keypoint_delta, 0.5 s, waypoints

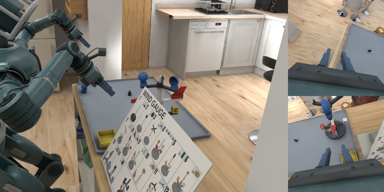R -110 421 968, 63 74 23, 34 0 -94, 35. L -303 404 1554, 59 74 32, 47 0 -88, 35. Base. Camera 1450, 2 41 91, 100 -4 0

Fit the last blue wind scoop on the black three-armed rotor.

R474532581423500556472501592 L500500500 B500500500
